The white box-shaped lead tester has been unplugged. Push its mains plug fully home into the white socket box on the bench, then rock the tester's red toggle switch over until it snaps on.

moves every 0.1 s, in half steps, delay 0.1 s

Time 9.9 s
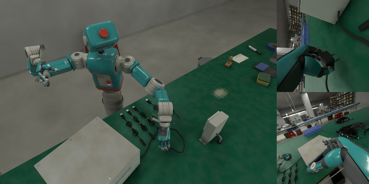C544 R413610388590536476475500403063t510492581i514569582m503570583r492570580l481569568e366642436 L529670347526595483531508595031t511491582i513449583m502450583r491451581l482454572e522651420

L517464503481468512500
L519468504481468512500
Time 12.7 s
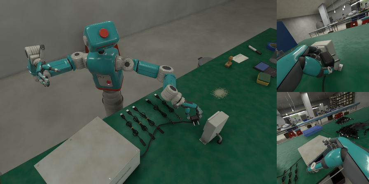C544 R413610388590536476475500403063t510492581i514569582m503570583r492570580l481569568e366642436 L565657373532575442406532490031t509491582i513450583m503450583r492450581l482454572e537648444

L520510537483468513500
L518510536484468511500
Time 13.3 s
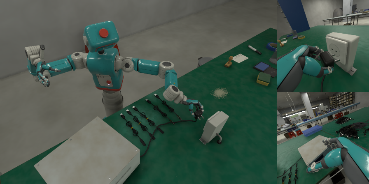C544 R413610388590536476475500403063t510492581i514569582m503570583r492570580l481569568e367642436 L572660382541570442412515456031t509491582i513450583m503450583r492450581l482454572e538644447

L515510525484472511500
L517506515488478509500
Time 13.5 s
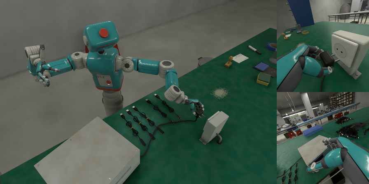C544 R413610388590536476475500403063t510492581i514569582m503570583r492570580l481569568e367642436 L574662385544568442416508446031t509491582i513450583m503450583r492450580l482454572e538643448

L515506507491486507500
L508504502496492502500
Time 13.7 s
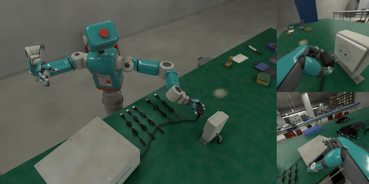C544 R413610388590536476475500403063t510492581i514569582m503570583r492570580l481569568e367642436 L576663385546568443420503440031t509491582i513450583m503450583r492450580l482454572e538644447

hold
hold
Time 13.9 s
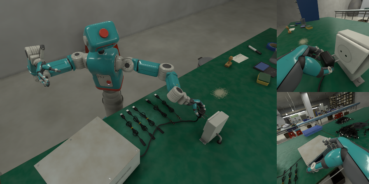C544 R413610388590536476475500403063t510492581i514569582m503570583r492570580l481569568e367642436 L576663385547567443422502438031t509491582i513450583m503450583r492450580l482454572e537647446

hold
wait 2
L499498506
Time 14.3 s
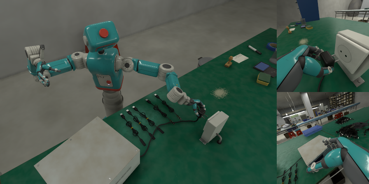C544 R413610388590536476475500403063t510492581i514569582m503570583r492570580l481569568e366642436 L576663385547567443422502438031t509491582i513450583m503450583r492450580l482454572e537647446

hold
hold
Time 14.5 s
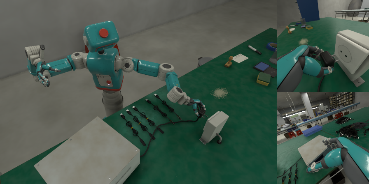C544 R413610388590536476475500403063t510492581i514569582m503570583r492570580l481569568e366642436 L576663385547567443422502438031t509491582i513450583m503450583r492450580l482454572e537647446

hold
L500500504498500499500
L502500501498502496500
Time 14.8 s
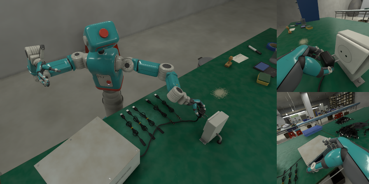C544 R413610388590536476475500403063t510492581i514569582m503570583r492570580l481569568e367642436 L576663385547567443422502438031t509491582i513450583m503450583r492450580l482454572e538646446

L505500499497502493500
L507500497496502491500
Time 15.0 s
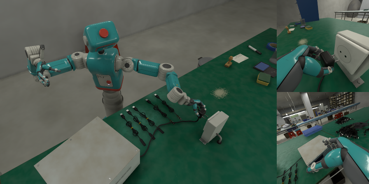C544 R413610388590536476475500403063t510492581i514569582m503570583r492570580l481569568e367642436 L577663385548566442421503438031t510491582i513450583m503450583r492450580l482454572e537647446

L507500497496502491500
L507498497497502493500
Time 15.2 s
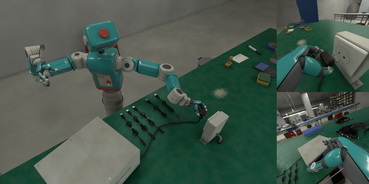C544 R413610388590536476475500403063t510492581i514569582m503570583r492570580l481569568e367642436 L578663384550564441421505439031t510491582i513450583m503450583r492450580l482454572e537647446

L505498496
L505498496
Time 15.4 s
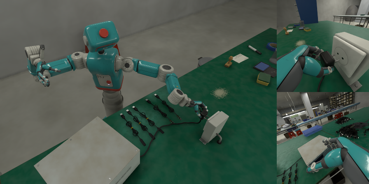C544 R413610388590536476475500403063t510492581i514569582m503570583r492570580l481569568e367642436 L579663383550562440421506439031t510491582i513450583m503450583r492450580l482454572e537649445

L505498496
L505498496
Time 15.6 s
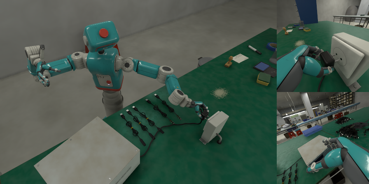C544 R413610388590536476475500403063t510492581i514569582m503570583r492570580l481569568e367642436 L580663382550562440421506439031t510491582i513450583m503450583r492450580l482454572e536650443

L505498496
L505498496
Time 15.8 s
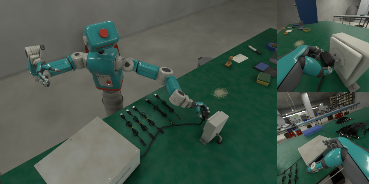C544 R413610388590536476475500403063t510492581i514569582m503570583r492570580l481569568e367642436 L580663381550562440421506439031t510491582i513450583m503450583r492450580l482454572e536651443

L505498496
L505498496
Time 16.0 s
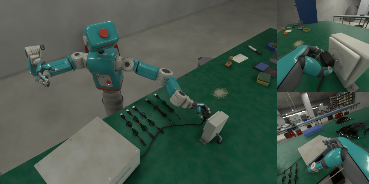C544 R413610388590536476475500403063t510492581i514569582m503570583r492570580l481569568e366642436 L581663380550562440421506439031t510491582i513450583m503450583r492450580l482454572e536652441

L505498496
hold
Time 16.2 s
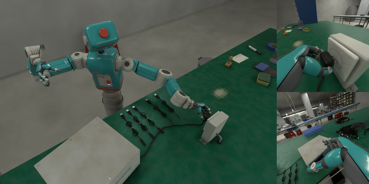C544 R413609388590536476475500403063t510492581i514569582m503570583r492570580l481569568e367642436 L581663380550562440421506439031t509491582i513450583m502450583r492450580l482454572e535653439

Lt504477494i501513497m500506498r500504499
hold
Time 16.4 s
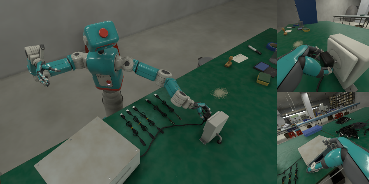C544 R413609388590536476475500403063t510492581i514569582m503570583r492570580l481569568e367642436 L582663380550562440421506439031t508491582i513450583m502450583r492450580l482454572e535653439

L500502500498500499500
hold
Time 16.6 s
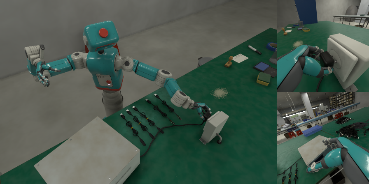C544 R413610388590536476475500403063t510492581i514569582m503570583r492570580l481569568e367642436 L582663380550562440421506439031t509491582i514450583m502450582r491450580l482454572e534653439

hold
hold
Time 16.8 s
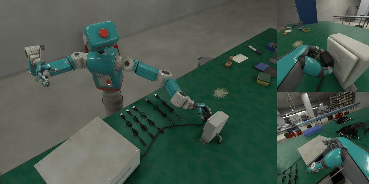C544 R413610388590536476475500403063t510492581i514569582m503570583r492570580l481569568e367642436 L582663379551562440421506439031t510491582i514450583m502450582r491451580l482454572e534653439

L504498498t504465486i499519494m501509498r501505499
L507500492498500499500t506458478i499524491m501512497r501506499
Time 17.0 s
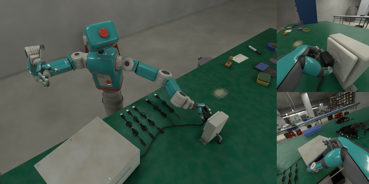C544 R413610388590536476475500403063t510492581i514569582m503570583r492570580l481569568e367642436 L582663379550562440421506439031t510490582i514450583m502450582r491451580l482454572e534653439

L508502491t506458477
L507502492497500498500t506457476i501526490m501514496l500502500
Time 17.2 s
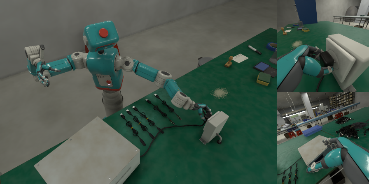C544 R413610388590536476475500403063t510492581i514569582m503570583r492570580l481569568e367642436 L582663378551562440421506439030t509490582i512450582m502450583r492450580l482454572e533654437

L509500493t507458476i501527490r500507499
L510502492
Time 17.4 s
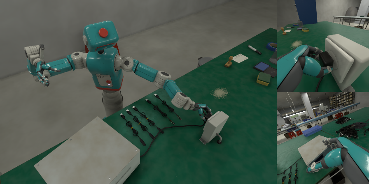C544 R412609388590536476475500403063t510492581i514569582m503570583r492570580l481569568e367642436 L583663378551561439421506439030t508489582i511450582m502450583r491450580l482455572e533654437

L510504492
hold
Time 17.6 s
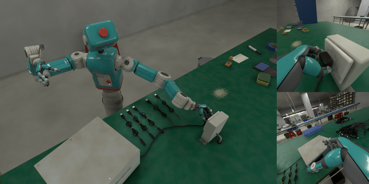C544 R412610388590536476475500403063t510492581i514569582m503570583r492570580l481569568e367642436 L583663377551561439421506439030t508489582i514450583m502450583r491450580l482456572e533654436

hold
hold
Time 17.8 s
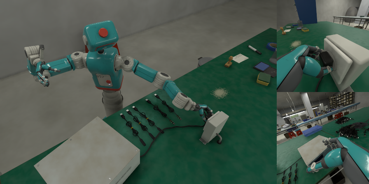C544 R412610388590536476475500403063t510492581i514569582m503570583r492570580l481569568e367642436 L583663377551561439421506439030t508489582i515450583m502450583r491450580l482456572e532654435

L506502494
hold
L506502494
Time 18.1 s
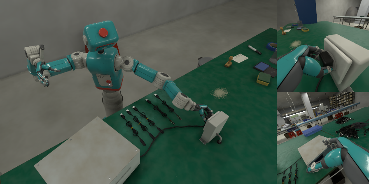C544 R412610388590536476475500403063t510492581i514569582m503570583r492570580l481569568e367642436 L583663377551561439421506439030t508489582i514450583m502450583r491450580l482456572e532654435

L509502493
hold
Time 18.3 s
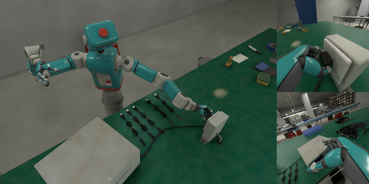C544 R412610388590536476475500403063t510492581i514569582m503570583r492570580l481569568e367642436 L583663377551561439421505439030t508489582i514450583m502450583r491450580l482456572e532654434

hold
hold
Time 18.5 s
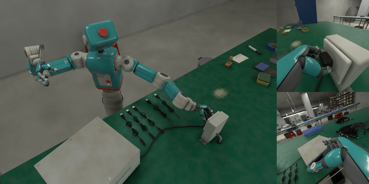C544 R412610388590536476475500403063t510492581i514569582m503570583r492570580l481569568e367642436 L583663377551561439421506439030t508489582i514450583m502450583r491450580l482456572e532654434

hold
Rt513508502i500505498m500503500r500501500
Rt533527497i501511494m500509498r499506498l499501499
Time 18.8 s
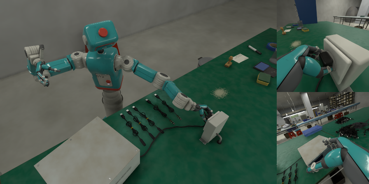C544 R412610388590536476475500403063t510492581i514569582m503570583r492570580l481569568e367642436 L583663377551561439421506439030t508489582i514450583m502450583r491450580l482456572e532654434

Rt539547485i503520487m500519495r499511496l497505496
Rt522558472i503520485m500524489r497520489l494510492
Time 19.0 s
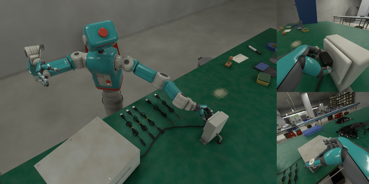C544 R412610388590536476475500403063t525501583i514574580m503574582r492572580l481569568e367642436 L583663377551561439421506439030t508489582i514450583m502450583r491450580l482456572e532654434

Rt496552471m500520487l493511490
Ri501506494r498510492l495507493
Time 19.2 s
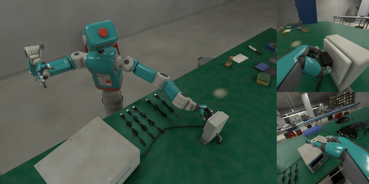C544 R412610388590536476475500403043t552536569i516587572m502589578r490583576l479572565e367642436 L583663377551561439421506439030t508489582i514450583m502450583r491450580l482456572e532654434

Rt488514492
Rt495502501i501497503m500494505r500499500
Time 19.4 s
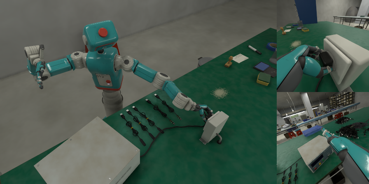C544 R412610388590536476475500403022t544564552i517593566m502599570r489592569l475578560e367642436 L583663377551561439421506439030t508490582i514450583m502450583r491450580l482456572e532654434

Rt496495507i502493506m500464515r501480510l500494504
Rt492490510i502485511m501434500r503447504l505468509
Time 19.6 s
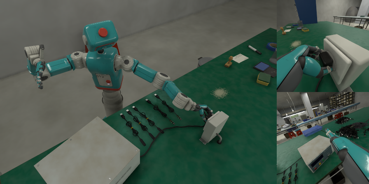C544 R412610388590536476475500403019t539567551i517592567m502598570r489591570l474578560e367642436 L583663377551561439421506439030t508490582i514450583m502450583r491450580l482456572e532654434

Rt486487509i501484510m501438471r505436477l510449493
Rt486490505i500487507m500465460r504457461l510457472
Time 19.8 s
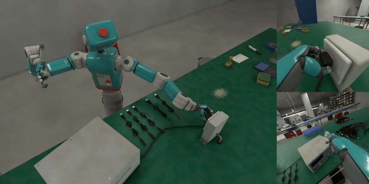C544 R412610388590536476475500403001t535562557i519585573m503562583r490567581l476568568e367642436 L583663377551561439421506439030t508490582i514450583m502450583r491450580l482456572e532654434

Rt491495501l508481468
Rt496498500l503497482
